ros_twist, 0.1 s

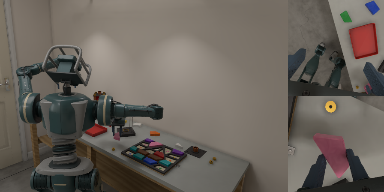R 287 -258 75, -1 0 -100, 9 100 0, 40. L 477 149 374, 0 0 -100, 35 -94 0, 110. Base. Camera -1160 -389 764, 96 -4 -26, -3 -100 4

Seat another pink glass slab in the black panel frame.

right_twist: {linear: {x: -0.054, y: -0.177, z: 0.000}, angular: {x: -0.01, y: -0.02, z: -1.68}}
right_gripper: {position: 0.030}
left_twist: {linear: {x: 0.000, y: 0.000, z: 0.000}, angular: {x: 0.00, y: 0.00, z: 0.00}}
left_gripper: {position: 0.110}
cmd_vel: {linear: {x: 0.000, y: 0.000}, angular: {z: 0.00}}
